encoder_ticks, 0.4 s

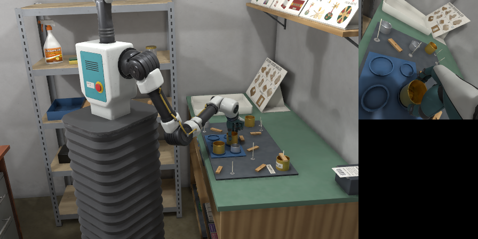R joints 13 14 94 24 -70 -14, 511 -286 67, 0 1 -100, 97 25 1, 52, tips 15 12 124, 23 80 125, 7 79 125, -10 43 56, -22 42 51. Torso joints 428. Base. Camera -967 -1197 850, 71 60 -37, 64 -77 -3
2191,2211,3119,2317,1251,1892,52,15,12,124,23,80,125,7,79,125,-10,43,56,-22,42,51,428,0,0,2048

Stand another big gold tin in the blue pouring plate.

2186,2210,3110,2322,1268,1888,38,15,15,124,23,78,125,7,78,125,-10,43,56,-21,41,52,428,0,0,2048
